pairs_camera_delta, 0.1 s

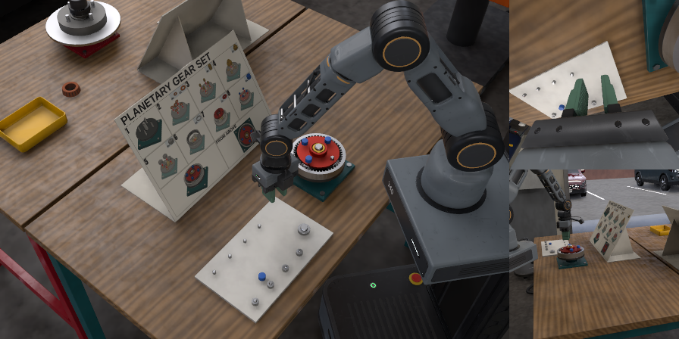R 47 51 1405, 0 65 76, 81 -45 38, 25. Base. Camera 1189, 0 -65 -76

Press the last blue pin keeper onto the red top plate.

position x=-16 y=+46 z=-25 rotation rx=-0.3 ry=-0.1 rz=+0.1 | base forward=+0 left=+0 turn_left=+0.0
